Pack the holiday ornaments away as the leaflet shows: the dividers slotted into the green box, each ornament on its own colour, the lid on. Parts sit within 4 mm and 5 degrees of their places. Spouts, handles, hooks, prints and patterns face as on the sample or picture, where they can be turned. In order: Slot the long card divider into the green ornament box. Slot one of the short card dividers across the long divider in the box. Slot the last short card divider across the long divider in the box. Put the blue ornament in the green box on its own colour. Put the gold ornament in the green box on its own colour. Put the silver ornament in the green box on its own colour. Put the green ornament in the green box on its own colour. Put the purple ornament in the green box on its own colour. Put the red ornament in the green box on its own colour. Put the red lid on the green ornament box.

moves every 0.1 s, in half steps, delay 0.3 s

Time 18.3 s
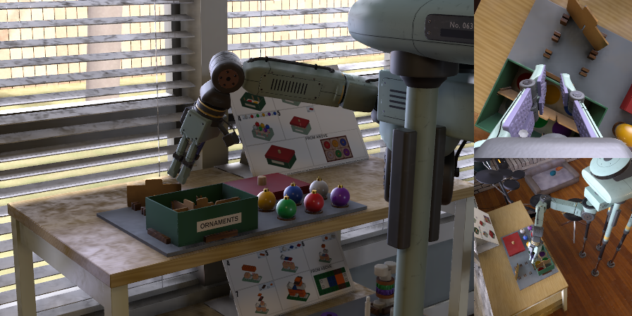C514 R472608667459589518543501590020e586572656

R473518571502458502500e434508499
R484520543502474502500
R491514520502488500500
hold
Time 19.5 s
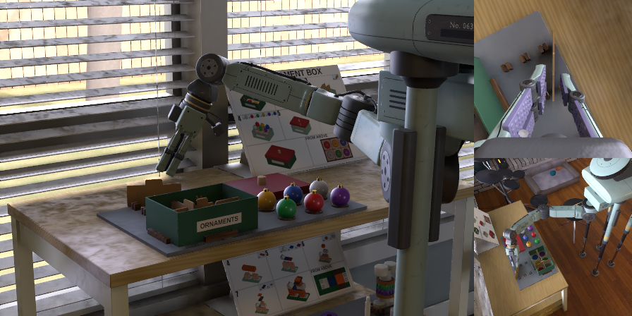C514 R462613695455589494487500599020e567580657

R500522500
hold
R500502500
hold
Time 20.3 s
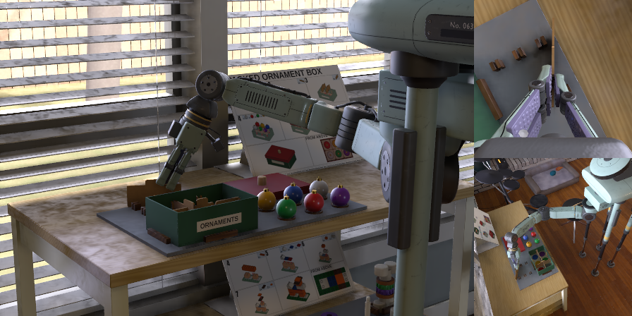C514 R462622695455589494487500599003e568585657

R502444498e498466498
R507418488500508500500e506452500
R517408477500518500500e528448499
R534426452500534500500
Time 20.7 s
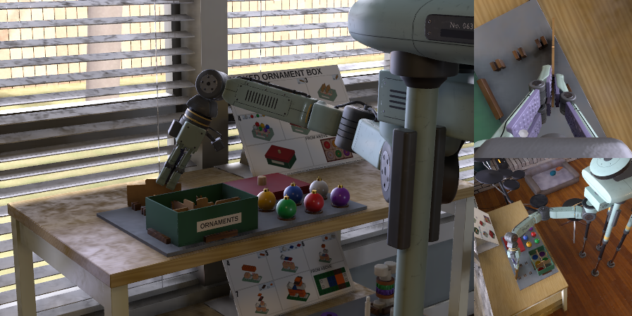C514 R462620695455589494487500599002e568585657

R552448428500550500500
R562472413498558500500e590466492
R564490409498562500500e583462486
R567500405498564500500e569454481
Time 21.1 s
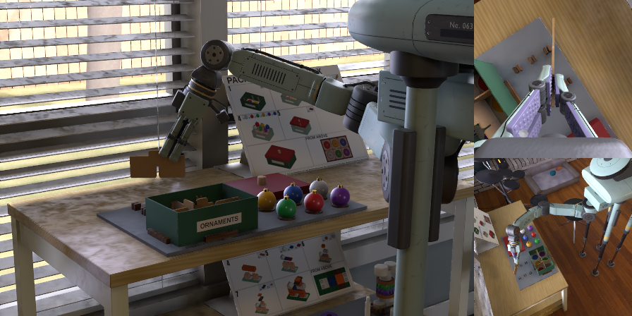C514 R466603690455589501501499600002e575574657

R567504407498564498500
R564504411496562498500
R560506419498556500500e517454483
R547510438498544500500e507462486
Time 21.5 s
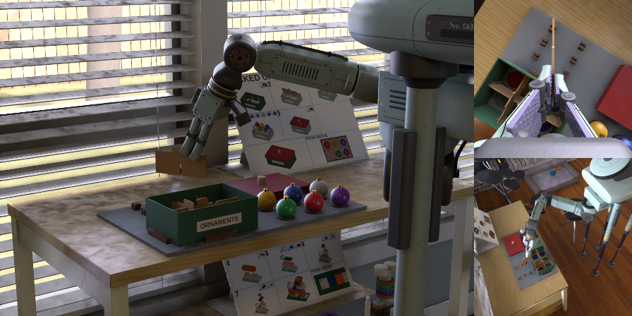C514 R480599670459588522546499589002e593566654

R528512461498528498500
R513510481498514498500
hold
R500500500
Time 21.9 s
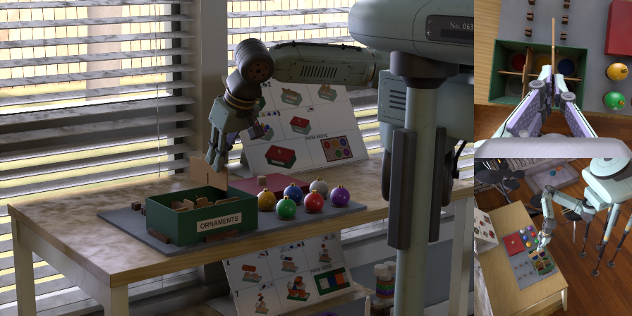C514 R493600653471588536578500562002e599556651

hold
hold
hold
R500518500
R500538500498500502500
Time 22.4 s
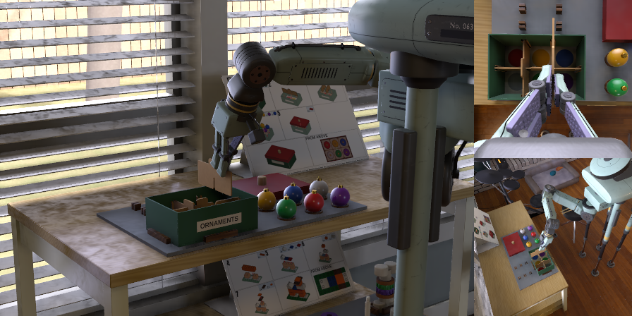C514 R495601650474589537582500558002e598555651

R500548500
R500552500e504522506
R500554498e498516504
R500550500
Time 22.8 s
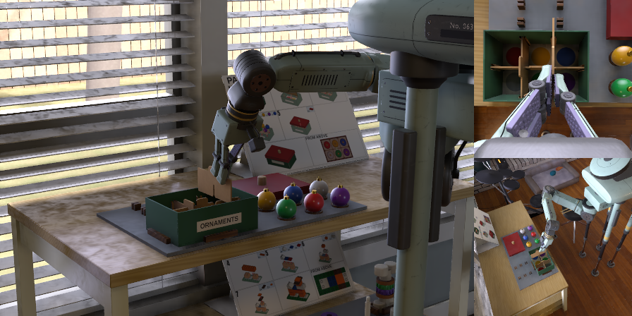C514 R495607650474589537582501557002e598558651

R500542500
R500532500
R500520500
R500512500
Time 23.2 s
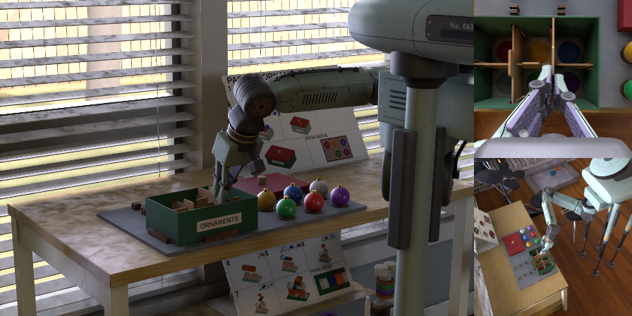C514 R495618650473589537582501558002e598562652

R500506500
hold
hold
R500506500500500500510
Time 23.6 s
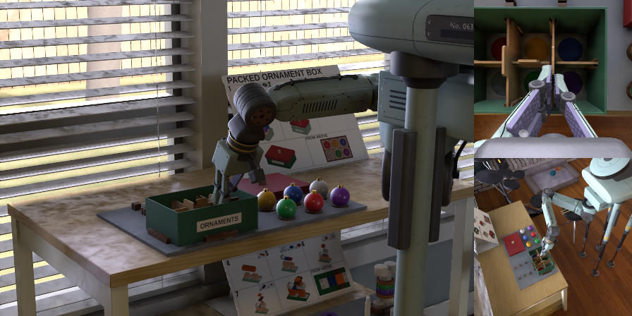C514 R495621650473589537582501558002e598565653

R500506500500500500505
hold
hold
hold
R500498500
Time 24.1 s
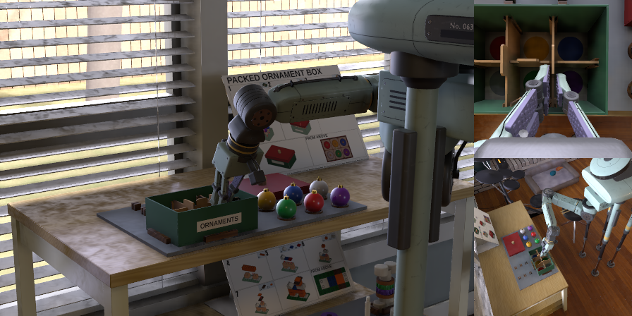C514 R495622650473589537582501558011e598565653

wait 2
R500472500
R502446502
R515438517496496496500e519474489
R530446536490492494511e535480484
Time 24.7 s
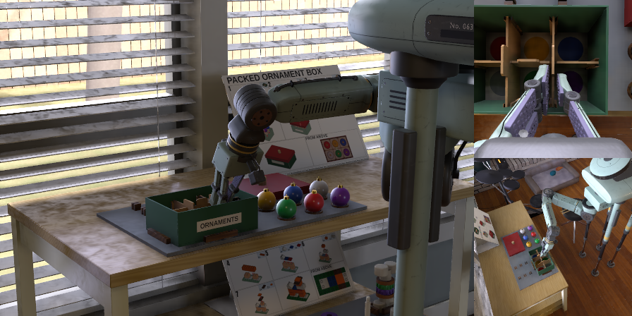C514 R495622650473589537582501558011e598565653

R551470563486486489500
R570492585483480485500
R579506596479478481500
R579510596481476481500e530520491
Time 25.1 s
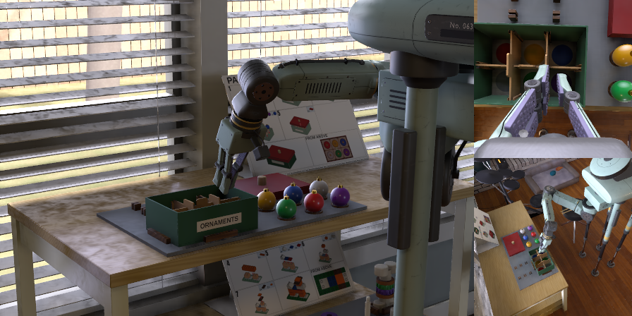C514 R498610654474591533580501560011e602560651

R580510594483476479500e516508495
R583510596483476477500e504508500
R578514590485478479500e490504506
R570520583487480479500e484502507
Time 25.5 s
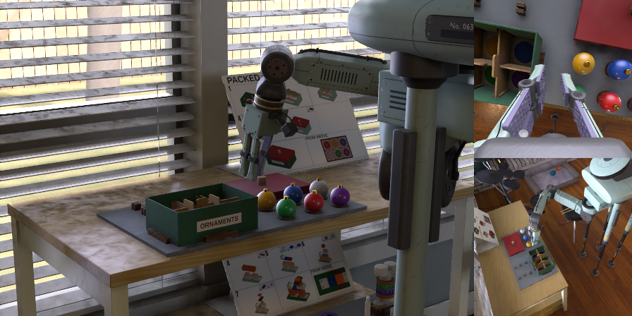C514 R514610674482597516569501572022e613566649

R549528558493486484500e482506509
R528532533496490490500e488510507
R511520515
hold
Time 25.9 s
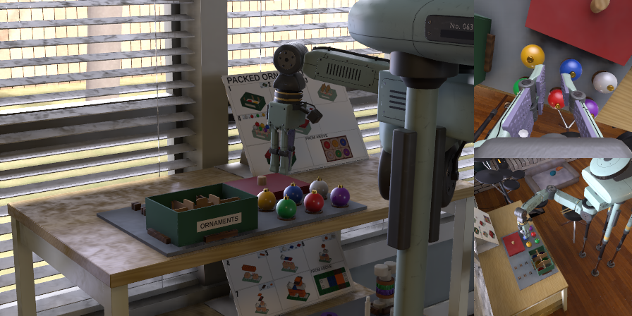C514 R531613694495600501556501583022e611568649

hold
hold
hold
hold
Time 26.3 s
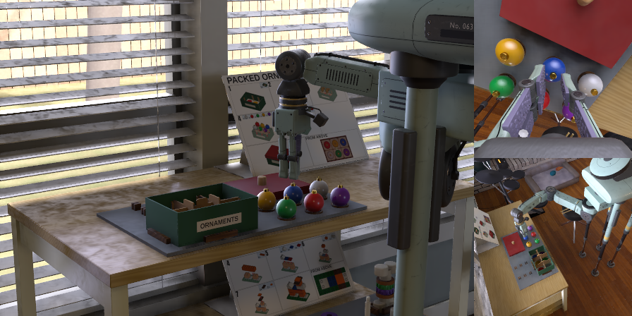C514 R535617698500600499553501585022e610569650

R500512500500498500500
R498522500500496500500
R498524500500494500500
R500518500502496500487
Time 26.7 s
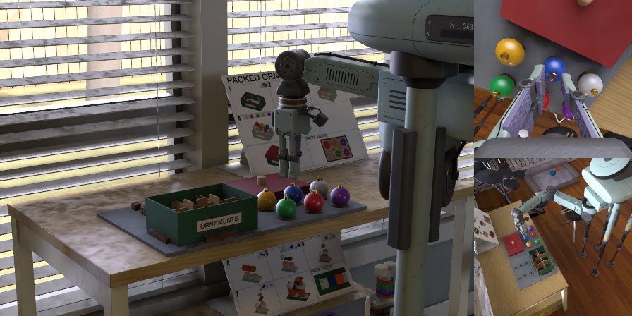C514 R535617698500600500553500585022e610569650

R500512500500498500500
R500506500
hold
hold
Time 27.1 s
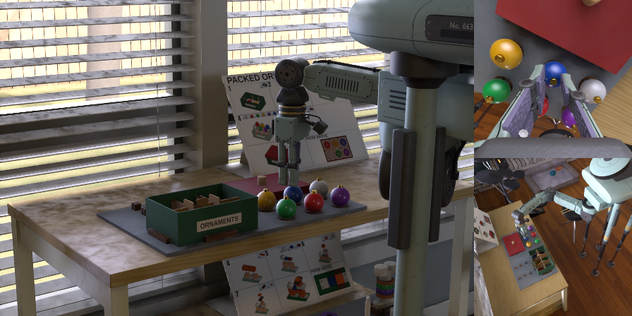C514 R535621698500600500550500587020e611572650

hold
R500500500500500500497
hold
hold
R500476500
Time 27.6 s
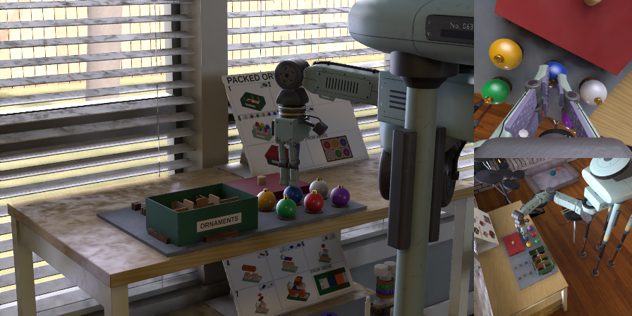C514 R535622698500600500550500587010e611572651

R500450500
R492428496500502500500e488458497
R483418487500506500500e482452497
R459424472500512500500e470456501
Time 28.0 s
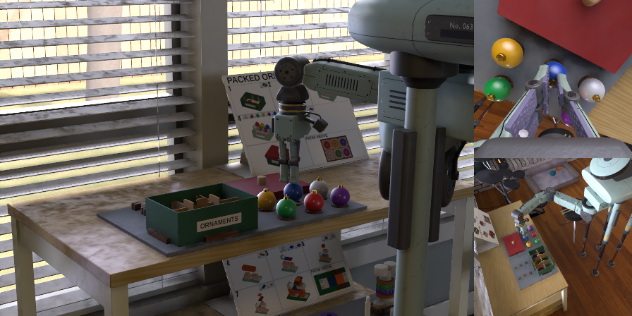C514 R535618698500600500550500587010e610571650

R434440457500518500500e458462504
R417466446500524498500e450472508
R409486438500528498500e443478509
R403498433500528500500e437486511
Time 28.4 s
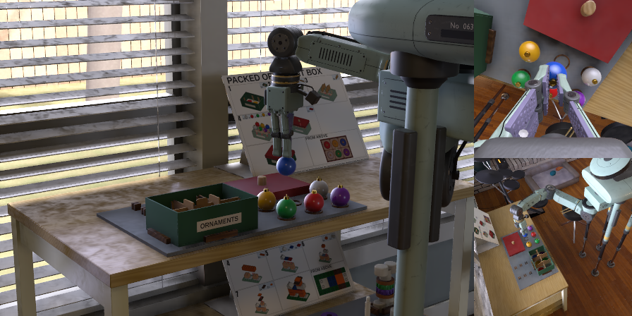C514 R528602694500600500556500583010e606562650

R405500437500528502500e437488509
R411504442500526502500e438492507
R421508446500524500500e440492503
R442516459500518500500e456496502
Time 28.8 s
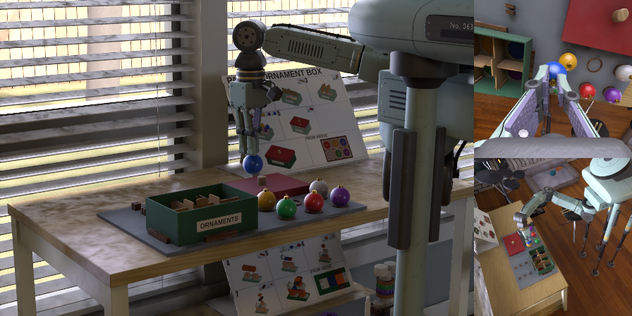C514 R508599680501600500571499570010e594557652

R463518476500510502500
R485512489498504502500
hold
hold
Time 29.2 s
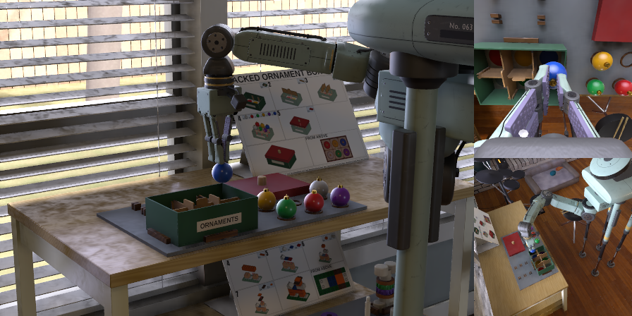C514 R493601669501600501581499558010e581555653

R502526502
R500552502500502500500
R500568502
R500570500e510528506
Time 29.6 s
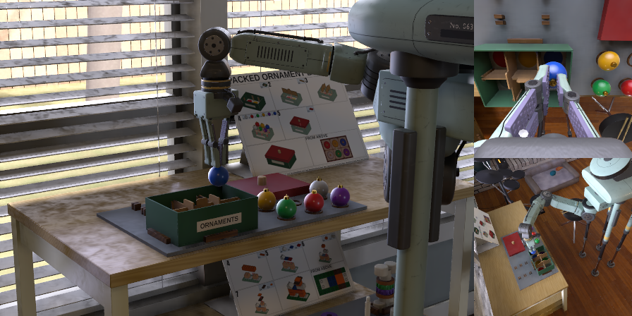C514 R492603669500600500582500557010e579556653

R500558500
R500538500
R500520500
R502508500500500500507
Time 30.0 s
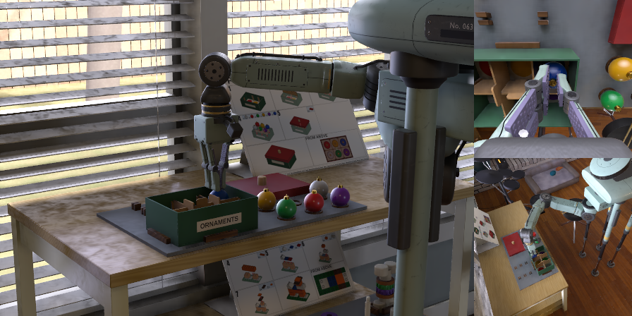C514 R492617669500600500583500556010e581562655

hold
hold
hold
hold
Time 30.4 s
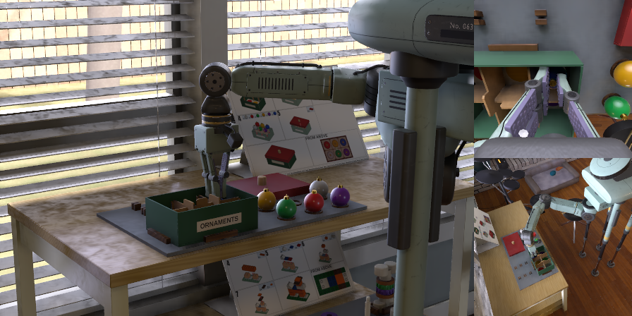C514 R492621669500600500583500556011e581565656

hold
R498476500
R502454502500502500500
R523450513500512500500
R549458530500524500505e541474490
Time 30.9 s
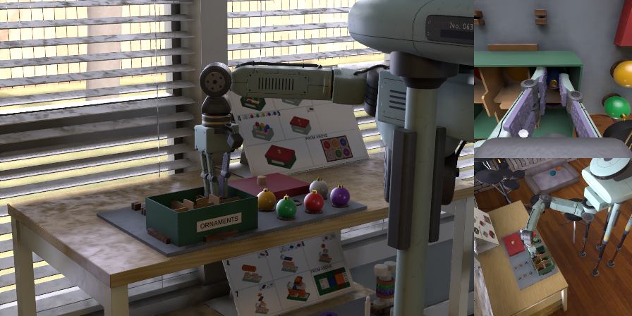C514 R492621669500600500583500556017e581565656

R572478550500534500500e559482489
R585498558500540500500e569496489
R589512558500542500500e567504489
R580520552500538500500e559508489
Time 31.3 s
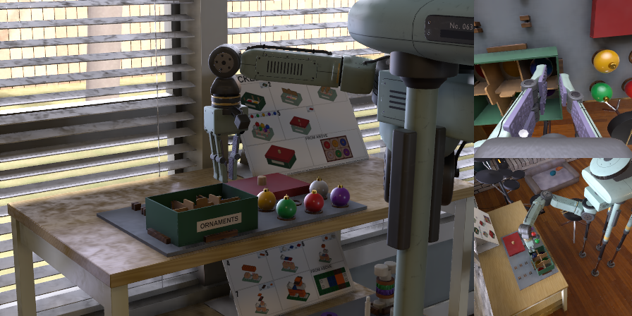C514 R499611674500600500589500546019e585560654

R554526535500526500500
R529528519500514500500
R510520506502506498500
hold
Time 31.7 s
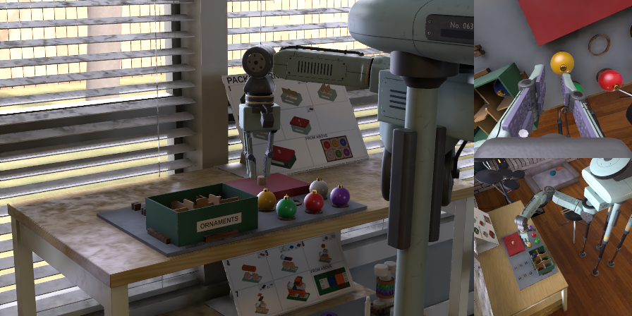C514 R517614686500600500598501518022e599560652

R500500500500500500500
hold
hold
R500510500500498500500
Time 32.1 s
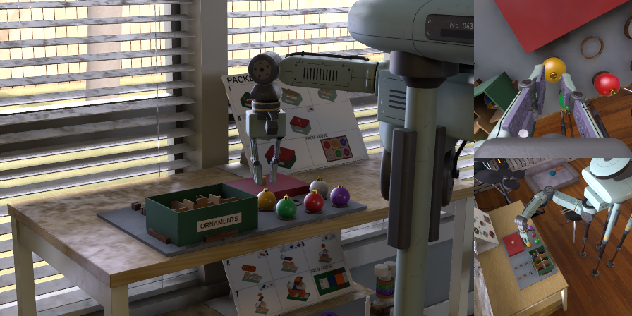C514 R519617687500600501599500514022e602562652

R500520500500496500500
R500522500500496500500
R500518500500496500487
R500510500
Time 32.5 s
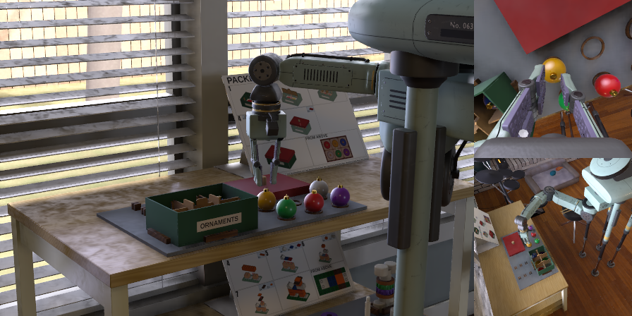C514 R519618687500600500599500515022e602563652

R500506500
hold
hold
hold
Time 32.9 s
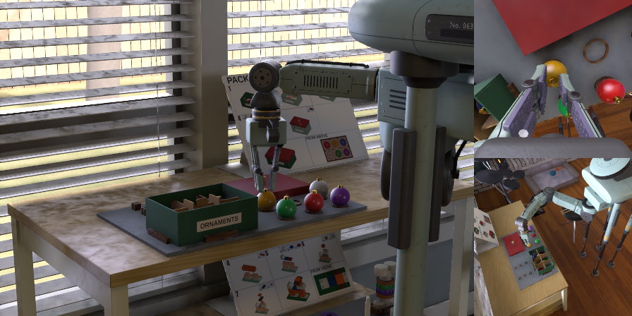C514 R519622687500600500599500517013e602565652

R500500502500500500497
hold
R500500500
hold
R500496500
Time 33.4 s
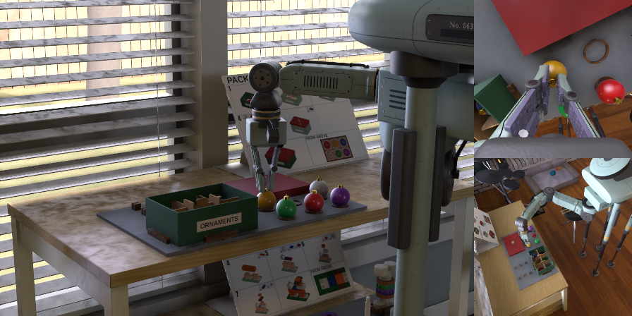C514 R519622687500600500599500517010e603565652

R500478500
R498454498e494474496
R494432496500498500500e488460493
R485418489500494500500e482458493
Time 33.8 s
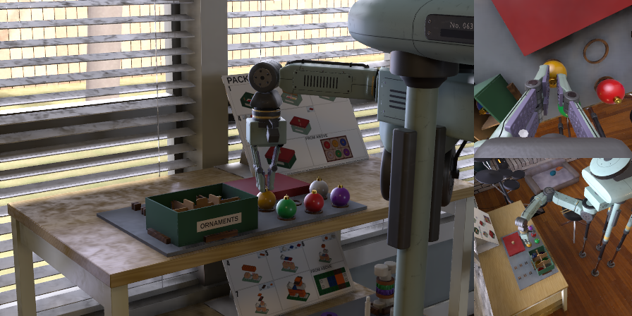C514 R519621687500600500599500517010e602565652

R463422476500488500500e466464498
R442438461500482498500e450470502
R424466448500478498500e440480505
R413486442498474500500e433492509
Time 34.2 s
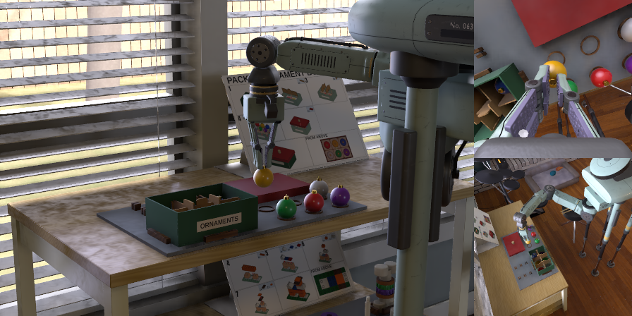C514 R517606686499600500598500520010e600558651

R407496439498470500500e428496509
R407500437500470500500e424500506
R415504442500474500500e430500501
R422508448500476502500
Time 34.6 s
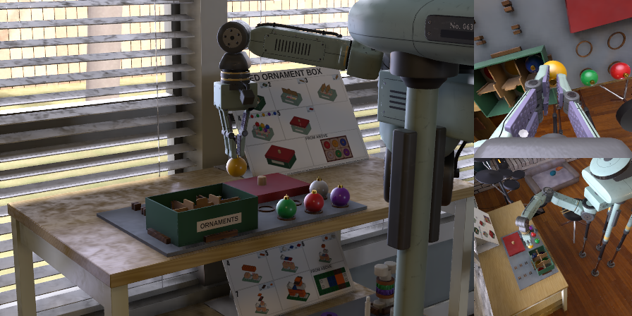C514 R499599674500600500593500538010e588554652

R444514463500484502500
R467518478500490500500
R486512489
hold
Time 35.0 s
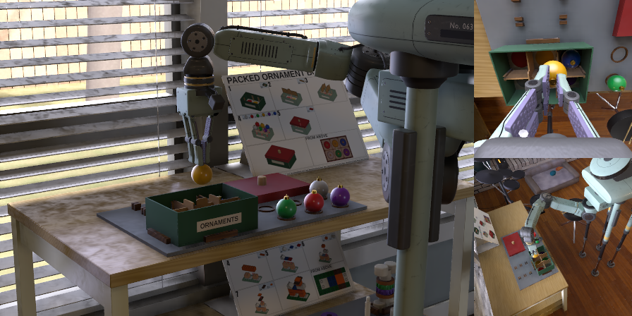C514 R482600662500600500584500555010e571554652

R500500500500500502500
hold
R500504500
R500524498500502500500
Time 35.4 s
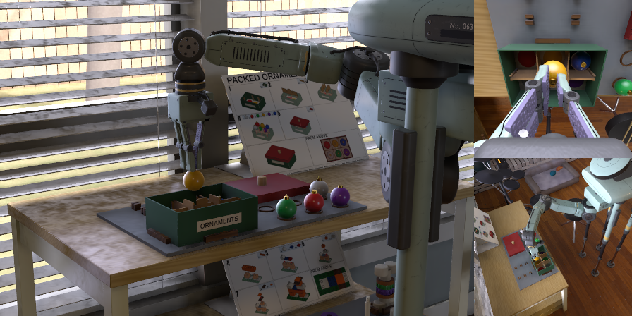C514 R479602660501600500582500557010e567555652

R500548498500506500500
R500566500e508526508
R500570500e506528508
R502556500e506524506
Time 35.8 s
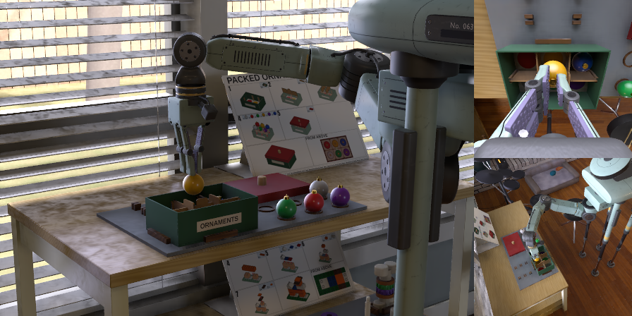C514 R479606659500600500583500556010e568556653

R502536500e504516504
R500520500
R500508500500500500507
hold
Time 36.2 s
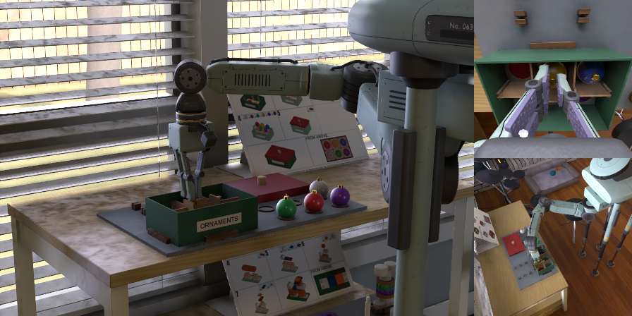C514 R479619659500600500584500555010e569562655

hold
hold
hold
hold
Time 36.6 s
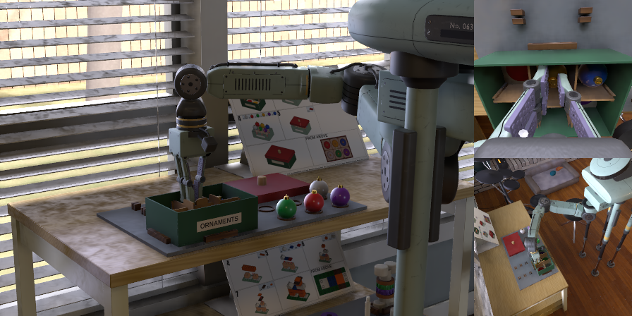C514 R479621659500600500584500555016e569563655

R500476500
R504452502500500500505
R525448517
R554460537e550480496
R580478552e572488497
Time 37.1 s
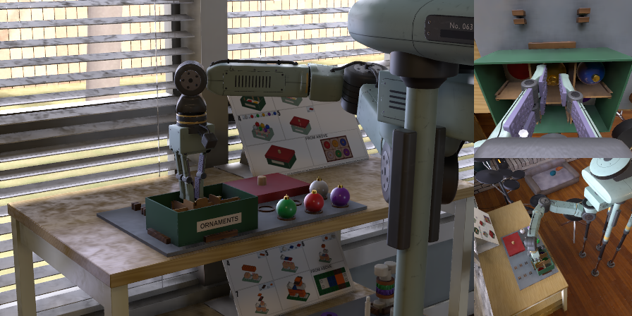C514 R479617659500600500584500555017e569563655

R595492561e584502498
R599502565500500500500e582508496
R599504565e581504490
R599504565e575508488
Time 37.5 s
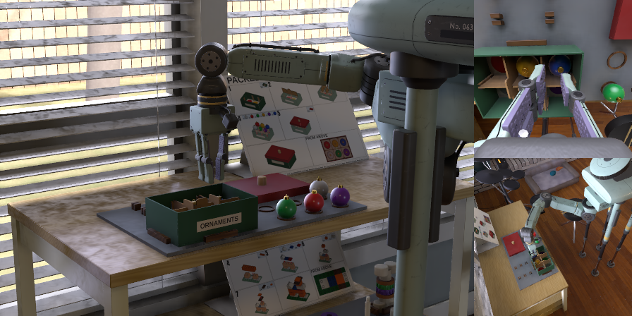C514 R492610668500600500584500555022e579559654

R599504565e567510487
R599504565e563510485
R599504565e559508483
R599502565e551508482
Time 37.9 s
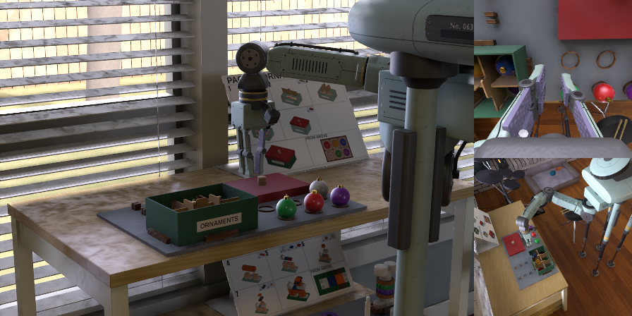C514 R514611683499600500584500555022e597561652

R599504565e547508482
R595510561500502500500e539510486
R585516554e533512488
R558524539
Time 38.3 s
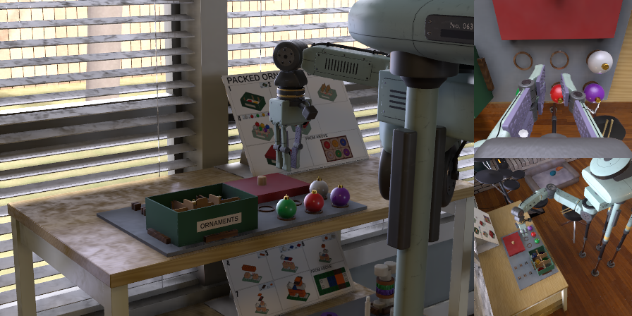C514 R533611696499600500584501555022e610563649

R531526522502500498500
R512518509
hold
hold
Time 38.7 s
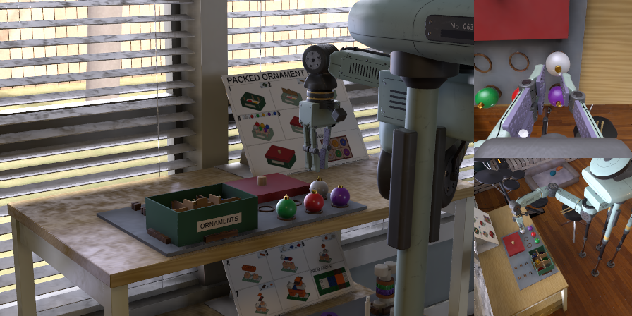C514 R552616708499600499584501554022e617566646

hold
hold
R500506500500492500500
R500514500500486500500
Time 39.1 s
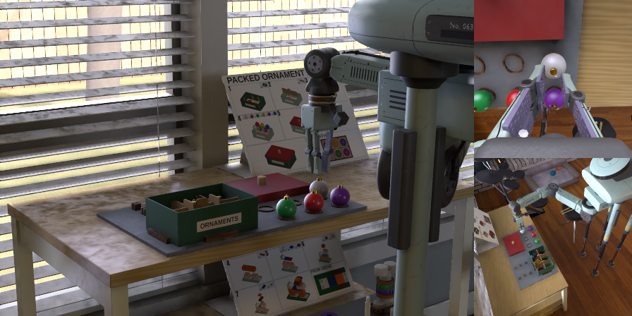C514 R553617708500600500584500554022e618567646

R500522500500486500500
R500524500500492500487
R500516500
R500506500
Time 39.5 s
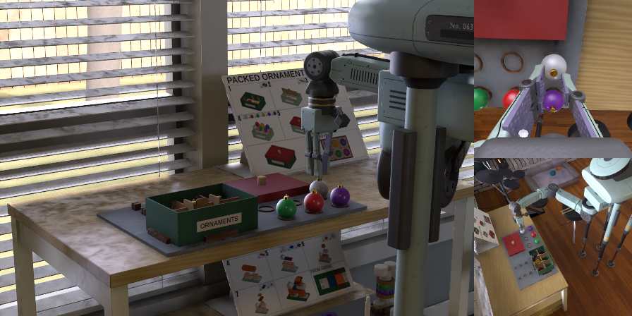C514 R553619708500600500580500559022e618568647

hold
hold
hold
R500500500500500500497
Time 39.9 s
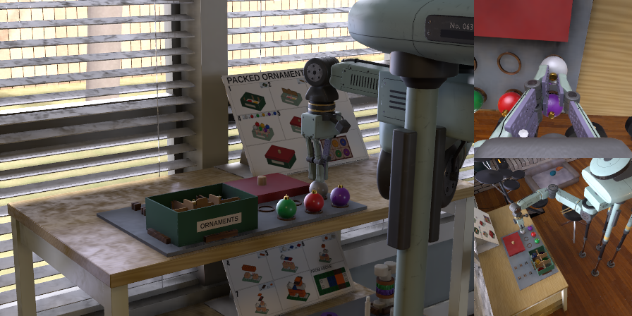C514 R553622708500600500579500561011e618570647

hold
hold
R500476500
R500450500e494470498
R494426494e488456497
